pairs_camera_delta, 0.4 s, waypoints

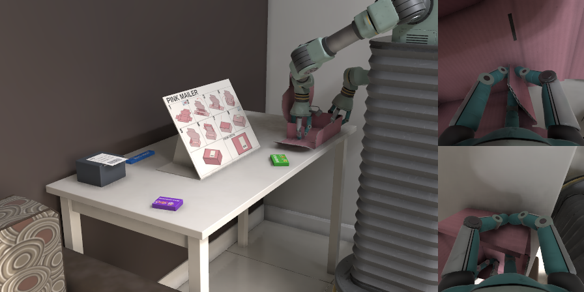R 512 -94 2263, -27 85 45, 43 52 -74, 8, tips 0 -13 142, 8 -1 139, -15 5 142. L 340 -43 2133, -1 95 30, -29 29 -91, 1, tips 0 15 145, 5 2 145, -5 2 145. Base. Camera 1373, 0 -95 -30

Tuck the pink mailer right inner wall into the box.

R: position x=-1 y=+4 z=-1 rotation rx=-0.5 ry=+0.1 rz=-0.8 grip=+14 thumb thumb_x=+0 thumb_y=-8 thumb_z=+4 index index_x=+4 index_y=+8 index_z=+7 middle middle_x=-6 middle_y=+7 middle_z=+5 | L: position x=+1 y=+16 z=+2 rotation rx=+0.1 ry=+0.0 rz=+0.1 grip=+8 thumb thumb_x=+0 thumb_y=-15 thumb_z=-7 index index_x=-21 index_y=+8 index_z=-14 middle middle_x=+22 middle_y=+8 middle_z=-14 | base forward=+0 left=+0 turn_left=+0.0
